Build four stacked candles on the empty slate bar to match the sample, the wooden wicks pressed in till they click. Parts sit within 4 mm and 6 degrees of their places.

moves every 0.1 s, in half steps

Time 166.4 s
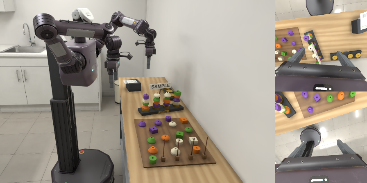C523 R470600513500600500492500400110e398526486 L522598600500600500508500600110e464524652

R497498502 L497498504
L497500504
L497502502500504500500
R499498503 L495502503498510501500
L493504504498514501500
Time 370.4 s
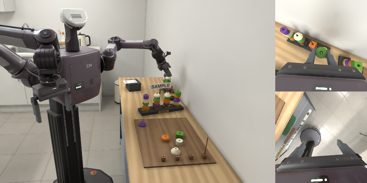C523 R424600421500600500438500422110e349525438 L566627643551582526546500411035e458568636

L486524577502480499500
L490518544500488500500
L494512517500494500500
L494506506
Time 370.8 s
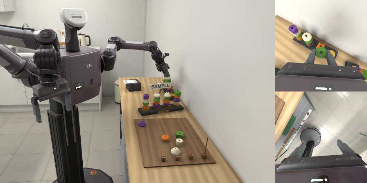C523 R424600421500600500438500422110e349525438 L565632652548582530553500415035e458568636

L497502502
hold
hold
hold
L497498499
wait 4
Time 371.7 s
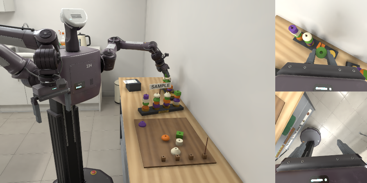C523 R424600421500600500438500422110e349525438 L565632652548582530553500415035e457568636

L495498498
hold
L496496497
hold
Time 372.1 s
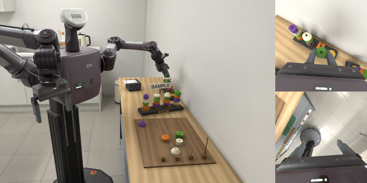C523 R424600421500600500438500422110e349525438 L565632651548582530553500415035e457568636

hold
L512502509
L530504520
L540508526e540512498
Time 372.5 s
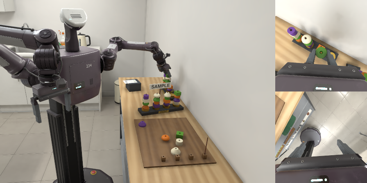C523 R424600421500600500438500422110e349525438 L569633654548582530553500415035e461568636

L540512526
L526518518
L509522509502498499500
L499530503
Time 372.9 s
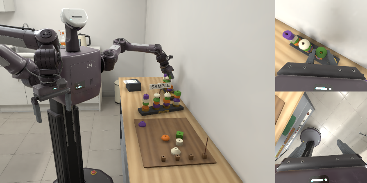C523 R424600421500600500438500422110e349525438 L575638658548582531554500416035e467570636

L496542500
L497554499
L499560498
L499546498
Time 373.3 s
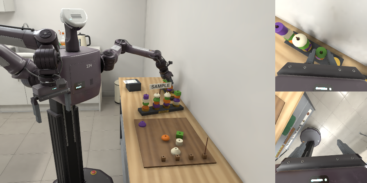C523 R424600421500600500438500422110e349525438 L575650658548582531554500416035e469572636

L497526499
L496510500
hold
hold
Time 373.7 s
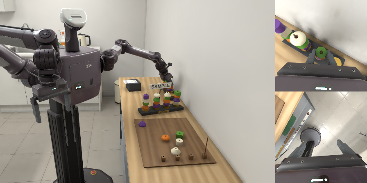C523 R424600420500600500438500422110e349525438 L575652658549582531554500416035e470572635

hold
L497502499498500501527
Le498508501
hold
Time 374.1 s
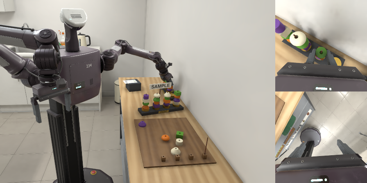C523 R424600421500600500438500422110e349525438 L575652658549582531554500416035e469573636

hold
hold
hold
hold
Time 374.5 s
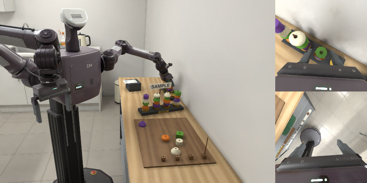C523 R424600421500600500438500422110e349525438 L575653658548582531554500416062e469573636

hold
L495494498
L488482495
L483466486502502499500
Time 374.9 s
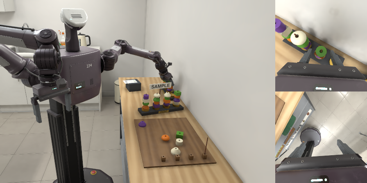C523 R424600421500600500438500422110e349525438 L573650657548582531554500416062e468573636

L482446467502504499500
L483436445500506500500
L495440425500510500500
L509450410500514500500e511502499
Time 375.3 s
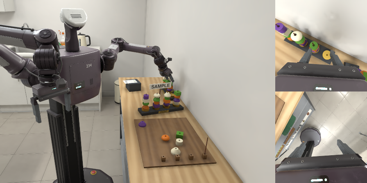C523 R424600420500600500438500422110e349525438 L571638643551582528548500412062e464570636

L521462399498518501500e526508497
L528470398498518501500e540504494
L529474399500518500500e544504492
L528478398500518500500e547508490
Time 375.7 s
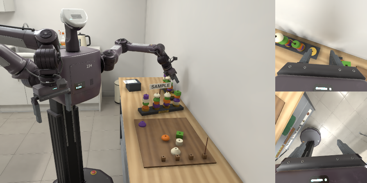C523 R424600421500600500438500422110e349525438 L578632621554582520536500407062e471571635

L524482395500520500500e550512488
L519488394500520500500
L514494394500520500500
L508500390500520500500
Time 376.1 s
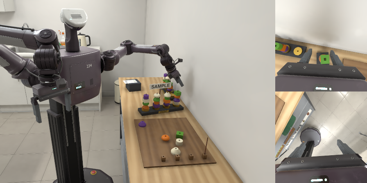C523 R424600421500600500438500422110e349525438 L582630597556582512521500402062e482573632

L500504390500520500500
L494508391500520500500
L491512393500520500500
L486514393499520498500
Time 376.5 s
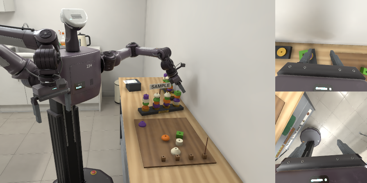C523 R424600421500600500438500422110e349525438 L581633573557582504506500400062e492576627

L480520394500520500500
L477522396500520500500
L477524396500520500500
L475524397500520500500
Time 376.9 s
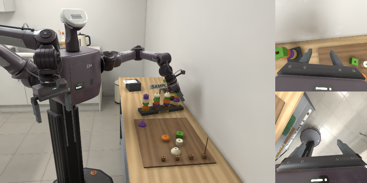C523 R424600421500600500438500422110e349525438 L577638550557582495491501400062e502580620

L475524397500520500500
L475524397499520498500
L473526398497520499500e542522449
L473526398498520501500e543520442
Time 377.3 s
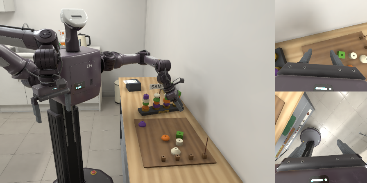C523 R424600420500600500438500422110e349526438 L571644527556582486476500403062e512585610

L475522397500520500500
L473526398500520500500
L473526398500520500500
L473526398500520500500
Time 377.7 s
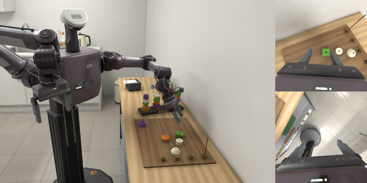C523 R424600420500600500438500422110e349526438 L566650504553582478461500408062e521591595

L473526398499520498500
L471524399499520498500
L473524398500520500500
L474524400500520500500
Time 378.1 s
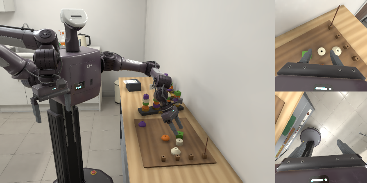C523 R424600420500600500438500422110e349526439 L560656481549582470447500415062e526597579

L474524404497518499500
L476520415497516499500
L483514441500512500500
L490506466500508500500
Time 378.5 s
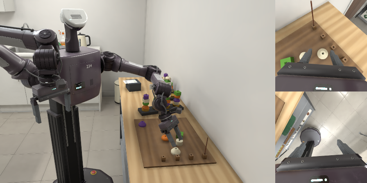C523 R424600420500600500438500422110e349526439 L556661465545582466439501421062e526601565

L494502485
L497500495
hold
hold
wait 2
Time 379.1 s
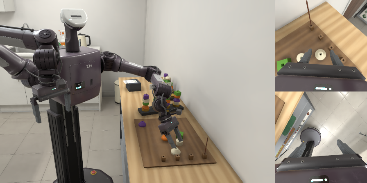C523 R424600420500600500438500422110e349526439 L556661463545582465438500422062e526601564

hold
L500498504
hold
hold
hold
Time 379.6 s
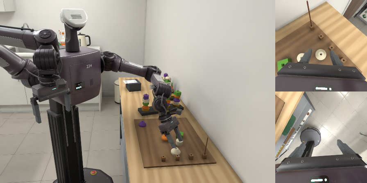C523 R424600420500600500438500422110e349526439 L556661464545582465438500422062e526601564

L497512504500502500500
L497528504
L499540503
L499544503e497510499
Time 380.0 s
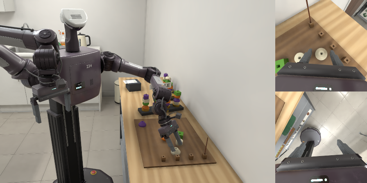C523 R424600420500600500438500422110e349526439 L556668464545582464437500422062e526603565

L497534502
L498520501
L498508501
hold
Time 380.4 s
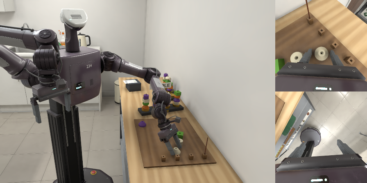C523 R424600420500600500438500422110e349526439 L556672464545582464437500422062e526604565

hold
L499500503500500500460
L499500503500500500460
L499498503500500500460
L498498501500500500460
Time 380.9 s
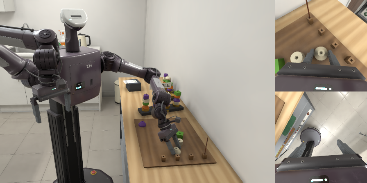C523 R424600420500600500438500422110e349526439 L556672464545582464437500422048e525604565

L498498501500500500460
L498498501499500498490
L499488503499500498490
L498470505500500500490
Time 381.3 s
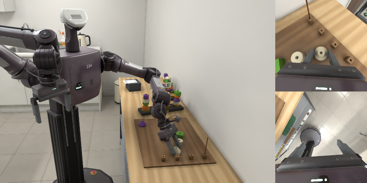C523 R424600420500600500438500422110e349526439 L556671464545582464437500422048e526604565

L500448521500498500500
L500432546500496500500
L500428571500494500500
L500434587500492500500
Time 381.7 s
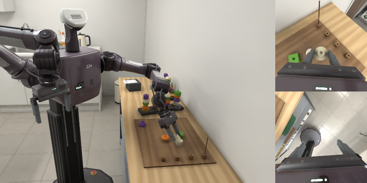C523 R424600420500600500438500422110e349526439 L556657475546582465440500420048e526599573

L502444595500492500500
L504452601501492502500
L505458603501492502500
L503460604500490500500
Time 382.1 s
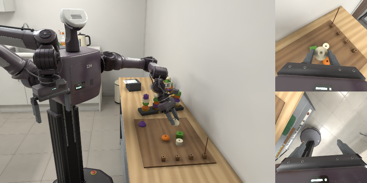C523 R424600420500600500438500422110e349526439 L557646497548582468445500416048e523592591

L501462605500490500500
L501464605501492502500
L502466606501492502500
L504466605500492500500
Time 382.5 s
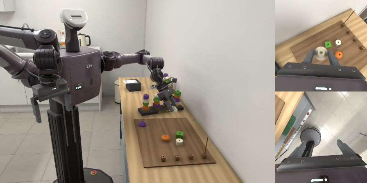C523 R424600420500600500438500422110e349526438 L558639521550582472451500413048e512585610

L503466604500492500500
L500464603500490500500
L500464603500490500500
L503464604500492500500e417476548
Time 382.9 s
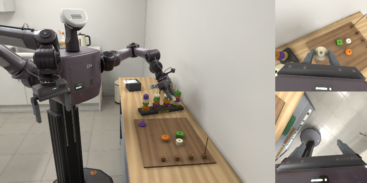C523 R424600421500600500438500422110e349526438 L559631544552582475457500410048e494576626

L503464604500492500500
L501466605500492500500
L501468605502492499500
L501470605502490499500e427492518
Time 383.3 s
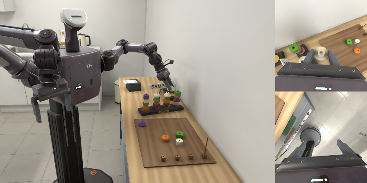C523 R424600421500600500438500422110e349525438 L560624567553582479463500407048e474572634

L502474606500490500500e432496513
L502478606500492500500e435500511
L501484609500492500500
L501488609500490500500
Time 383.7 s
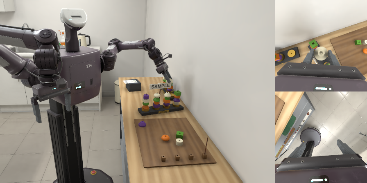C523 R424600421500600500438500422110e349525438 L561620591554582482469500405048e459572637

L501492609500490500500
L501496609502490499500
L501502609502490499500e472500499
L500506607500490500500e479504500
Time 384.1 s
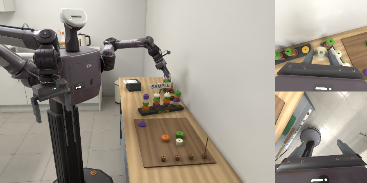C523 R424600421500600500438500422110e349525438 L562620615556582486476500403048e451571637

L500510607500490500500e484500500
L500514607502490499500e495496498
L500518607502490499500e502498499
L500520607500492500500
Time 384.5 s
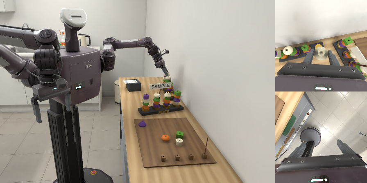C523 R424600421500600500438500422110e349525438 L563624639556582490483500401048e449571637

L499522601500492500500
L501526596502492499500
L498526574502492499500
L497520540
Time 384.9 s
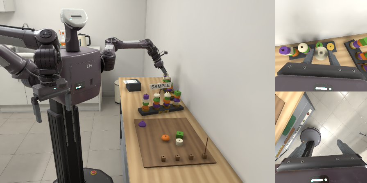C523 R424600421500600500438500422110e349525438 L563630657557582493488500401048e452570637

L497512515
L497506506
hold
L498500501
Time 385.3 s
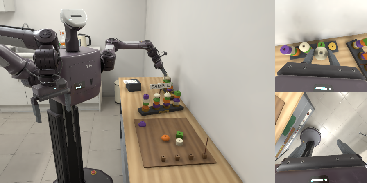C523 R424600420500600500438500422110e349526438 L563632659557582493488500401048e453571637

hold
hold
hold
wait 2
L495498496
